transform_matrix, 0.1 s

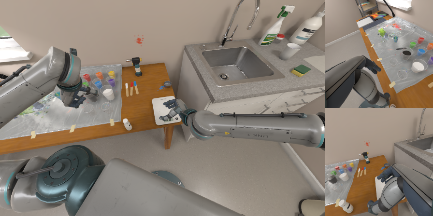R 394 127 1000, -12 73 -67, 99 11 -6, 64, tips 15 7 122, 21 86 123, 4 87 123, -12 88 120, -28 88 105. L 295 444 1063, 40 -6 -91, 51 -81 28, 64, tips 15 -6 122, 23 -85 123, 6 -86 123, -9 -32 78, -18 -32 70. Camera 116 26 1456, 52 21 -83, 37 -93 0
right matrix: -0.034 0.992 -0.123 0.394 0.673 0.113 0.731 0.127 0.739 -0.058 -0.671 1.000; gripper: 0.064; thumb: 0.015 0.007 0.122; index: 0.021 0.086 0.123; middle: 0.004 0.087 0.123; ring: -0.012 0.088 0.120; little: -0.028 0.088 0.105
left matrix: 0.759 0.513 0.401 0.295 0.582 -0.811 -0.062 0.444 0.294 0.280 -0.914 1.063; gripper: 0.064; thumb: 0.015 -0.006 0.122; index: 0.023 -0.085 0.123; middle: 0.006 -0.086 0.123; ring: -0.009 -0.032 0.078; little: -0.018 -0.032 0.070

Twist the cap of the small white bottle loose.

right matrix: -0.007 0.998 -0.060 0.373 0.584 0.053 0.810 0.163 0.812 -0.029 -0.584 0.961; gripper: 0.061; thumb: 0.015 0.014 0.122; index: 0.021 0.084 0.123; middle: 0.004 0.084 0.123; ring: -0.012 0.087 0.120
left matrix: 0.840 0.449 0.304 0.313 0.494 -0.865 -0.087 0.420 0.224 0.223 -0.949 1.035; gripper: 0.061; thumb: 0.015 -0.009 0.122; index: 0.023 -0.084 0.123; middle: 0.006 -0.084 0.123; ring: -0.009 -0.031 0.078; little: -0.018 -0.032 0.071
